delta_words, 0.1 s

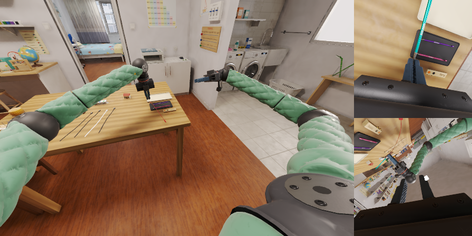R 130 266 723, -93 8 -35, 30 -36 -88, 30. L -198 385 728, 4 99 12, 93 -8 35, 3. Camera 488, 0 61 79, 100 0 0

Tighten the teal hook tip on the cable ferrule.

R right 0 L left 18 down 21 near 4 tipnear 4 ccw 18 close 3
